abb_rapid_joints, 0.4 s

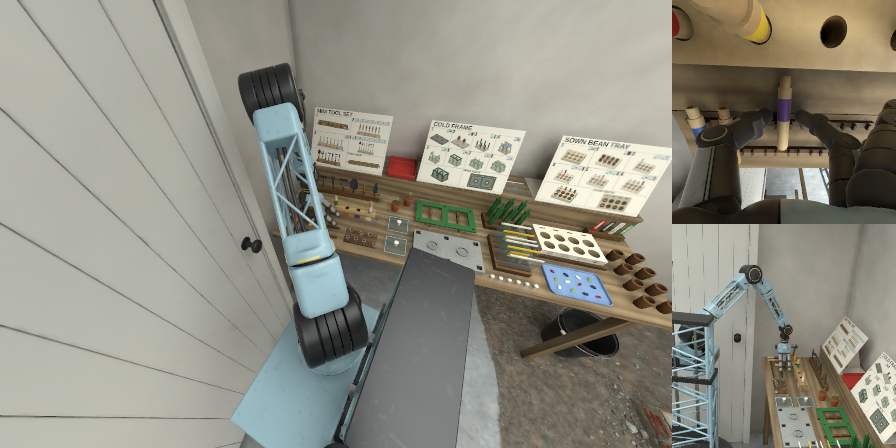R joints 43 45 -13 107 15 30 104, 437 -516 30, -3 -1 -100, -98 -18 3, 30, tips 0 -28 176, 30 125 157, 0 25 178, -30 123 158. Torso joints 564. Base. Head -63 49. Camera -24 133 872, 30 -59 -75, -89 -45 0
MoveAbsJ [43.3,45.3,-12.8,106.6,15.3,30.3,103.6], vmax, fine, tool0;
g_MoveTo 29.5;
Set_thumb [0.0,-27.7,175.6];
Set_index [30.3,125.1,156.7];
Set_middle [0.0,25.1,178.1];
Set_ring [-30.3,123.3,158.3];
Set_torso [563.6];
Set_base [0.0,0.0,0.0];
Set_head [-63.0,48.8];

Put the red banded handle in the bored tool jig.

MoveAbsJ [43.4,45.6,-12.7,106.5,15.4,29.9,103.6], vmax, fine, tool0;
g_MoveTo 15.5;
Set_thumb [0.0,-20.7,175.6];
Set_index [30.3,125.0,156.9];
Set_middle [0.0,16.7,178.2];
Set_ring [-30.3,124.4,157.2];
Set_head [-62.9,48.8];
